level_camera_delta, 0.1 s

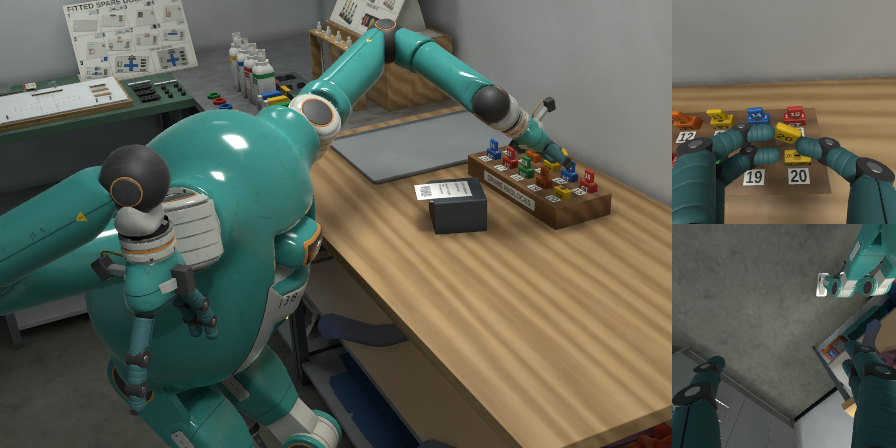R -237 565 800, 0 100 0, 36 0 93, 126, tips 0 -75 146, 12 74 147, -12 74 147. L 419 693 1615, 68 67 30, 33 8 -94, 16, tips 0 20 130, 12 -17 132, -12 -11 129. Base. Camera 818, -3 45 89, 100 8 0

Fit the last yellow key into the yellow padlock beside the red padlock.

R500500500 L504502503477480487485t500496498i500506497m500500500 B500500500
